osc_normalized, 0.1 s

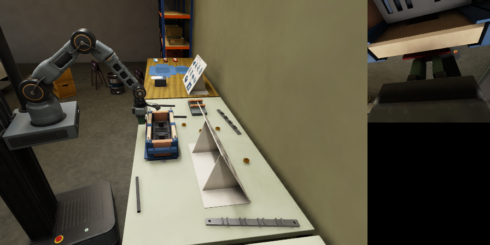R 517 -48 92, -1 0 -100, -27 -96 1, 16. Base. Camera 346 -1064 682, 34 79 -51, 92 -39 2

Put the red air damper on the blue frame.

[0.006, 0.003, -0.017, 0.000, 0.000, 0.000, 1.00, 0.000, 0.000, 0.000]
